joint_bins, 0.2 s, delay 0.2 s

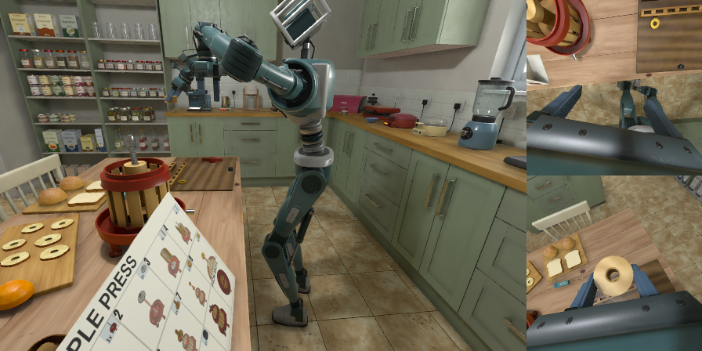R joints 101 7 -94 60 -110 66 -128, 685 -9 389, 64 7 -76, 12 -99 0, 57. L joints 126 73 -97 122 114 -107 52, 329 307 420, 0 0 -100, 0 -100 0, 110. Torso joints 465. Base. Camera -74 1179 490, 21 -91 -35, -97 -23 2

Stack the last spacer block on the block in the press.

128 127 128 128 128 129 128 110 128 130 128 128 128 128 127 255 128 127 132 132
